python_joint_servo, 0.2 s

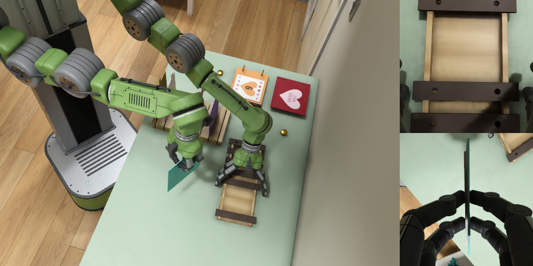R joints -26 66 29 11 53 -139 72, 634 77 272, -3 -1 -100, 99 13 -3, 0, tips 18 -6 146, 18 8 146, -18 8 146, -18 -6 146. L joints 15 47 20 11 52 -79 40, 732 252 28, 33 -38 -86, -75 -66 0, 126, tips 18 81 143, 18 -81 142, -18 -80 143, -18 80 143. Torso joints 684. Base. Camera 1019 -223 1219, -38 35 -85, 60 80 6
right.servo_j([-0.457, 1.152, 0.511, 0.199, 0.933, -2.419, 1.254])
right.gripper.move(0.000)
right.move_thumb(0.018, -0.006, 0.146)
right.move_index(0.018, 0.008, 0.146)
right.move_middle(-0.018, 0.008, 0.146)
right.move_ring(-0.018, -0.006, 0.146)
left.servo_j([0.257, 0.829, 0.345, 0.195, 0.905, -1.376, 0.691])
left.gripper.move(0.126)
left.move_thumb(0.018, 0.081, 0.143)
left.move_index(0.018, -0.081, 0.142)
left.move_middle(-0.018, -0.080, 0.143)
left.move_ring(-0.018, 0.080, 0.143)
torso.move(0.684)
base.move(0.000, 0.000, 0.000)

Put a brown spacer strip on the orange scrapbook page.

right.servo_j([-0.456, 1.150, 0.516, 0.198, 0.935, -2.421, 1.255])
right.move_thumb(0.018, 0.016, 0.133)
right.move_index(0.018, -0.025, 0.123)
right.move_middle(-0.018, -0.026, 0.123)
right.move_ring(-0.018, 0.026, 0.124)
left.servo_j([0.255, 0.829, 0.338, 0.198, 0.896, -1.367, 0.687])
left.move_thumb(0.018, 0.077, 0.145)
left.move_index(0.018, -0.074, 0.145)
left.move_middle(-0.018, -0.074, 0.146)
left.move_ring(-0.018, 0.073, 0.146)
